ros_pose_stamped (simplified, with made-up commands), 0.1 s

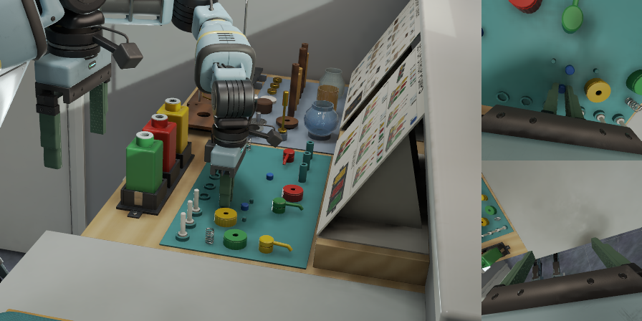R 443 -263 309, 0 0 -100, 0 -100 0, 110. L 516 189 17, 0 0 -100, 10 -99 0, 14. Base. Camera 887 -1062 717, -24 87 -43, 95 30 6
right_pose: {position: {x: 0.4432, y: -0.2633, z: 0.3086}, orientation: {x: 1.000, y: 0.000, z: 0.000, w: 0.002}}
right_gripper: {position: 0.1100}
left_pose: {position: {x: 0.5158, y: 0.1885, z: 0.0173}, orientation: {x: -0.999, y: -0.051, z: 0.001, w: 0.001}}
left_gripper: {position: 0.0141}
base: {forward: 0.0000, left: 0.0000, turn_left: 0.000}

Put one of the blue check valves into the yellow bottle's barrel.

right_pose: {position: {x: 0.4432, y: -0.2634, z: 0.3085}, orientation: {x: 1.000, y: 0.000, z: 0.000, w: 0.002}}
left_pose: {position: {x: 0.5150, y: 0.1892, z: 0.0243}, orientation: {x: -0.999, y: -0.051, z: 0.001, w: 0.001}}
left_gripper: {position: 0.0072}
base: {forward: -0.0001, left: 0.0001, turn_left: 0.000}
